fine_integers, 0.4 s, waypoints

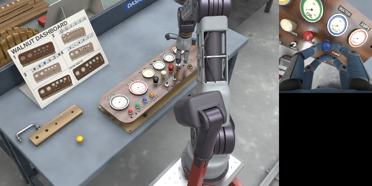R 675 -370 107, 0 -1 -100, 50 -87 0, 20, tips 18 -15 146, 18 21 146, -18 6 146, -18 -3 146. Base. Camera 0 626 1184, 46 -48 -74, -72 -69 0
67472,-36986,10735,30292,8144,-24,1994,1831,-1536,14603,1842,2058,14589,-1842,615,14570,-1842,-334,14622,0,0,0

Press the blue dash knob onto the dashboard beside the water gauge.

67446,-36998,9606,30323,8148,-192,528,1832,779,13434,1842,-1352,12907,-1842,-2510,12443,-1842,2981,12274,-3,50,-1
